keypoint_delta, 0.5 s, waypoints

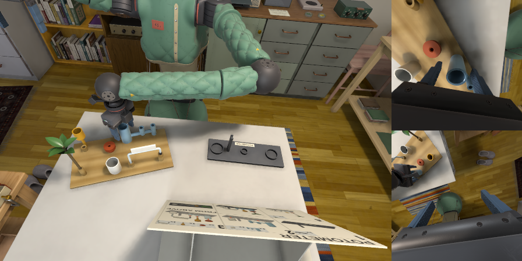R -488 312 627, 0 100 0, -99 0 14, 110. L -237 641 512, 0 100 0, 47 0 88, 68. Camera 713, 4 77 63, 100 -6 0

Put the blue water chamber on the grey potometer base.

R500500500500500500500500500 L500499500485501471515501528
